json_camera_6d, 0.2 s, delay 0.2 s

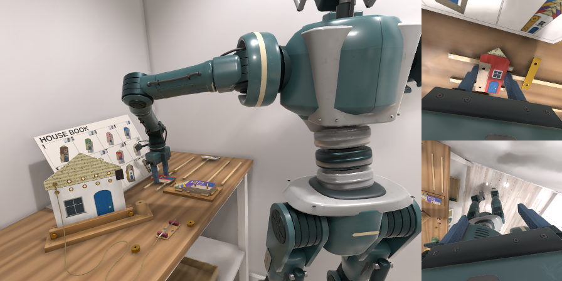R 433 -298 816, 5 96 27, 99 -7 7, 110. L -210 154 1027, 7 96 27, 42 -28 86, 57. Base. Camera 438, -5 -96 -27
{"right": {"position": [0.433, -0.298, 0.816], "rotation": [-0.086, -0.269, 0.959, 0.995, -0.074, 0.068], "gripper": 0.110}, "left": {"position": [-0.210, 0.154, 1.027], "rotation": [-0.903, -0.056, 0.426, 0.424, -0.277, 0.862], "gripper": 0.057}, "base": [0.000, 0.000, 0.000]}

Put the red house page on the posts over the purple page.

{"right": {"position": [0.433, -0.298, 0.816], "rotation": [-0.085, -0.269, 0.959, 0.995, -0.073, 0.068], "gripper": 0.110}, "left": {"position": [-0.210, 0.121, 1.016], "rotation": [-0.903, -0.065, 0.424, 0.425, -0.272, 0.864], "gripper": 0.047}, "base": [0.000, 0.000, 0.000]}
